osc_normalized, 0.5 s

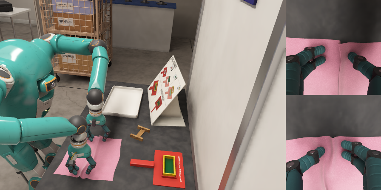R 421 -337 17, 0 0 -100, -100 0 0, 31, tips 0 -25 146, 12 22 146, -12 23 146. L 427 -131 16, -1 0 -100, 100 -1 -1, 43, tips 0 37 145, 12 -23 146, -12 -23 146. Base. Camera 688 -982 773, -5 87 -50, 99 10 6

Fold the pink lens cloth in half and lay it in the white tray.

[-0.042, -0.001, 0.002, 0.000, 0.000, 0.000, 0.77, 0.000, 0.043, 0.003, 0.000, -0.040, 0.002, 0.000, -0.048, 0.002, -0.044, -0.003, 0.000, 0.000, 0.000, 0.000, 0.45, 0.000, 0.000, 0.000, 0.000, 0.044, 0.001, 0.000, 0.051, 0.000, 0.000, 0.000, 0.000]
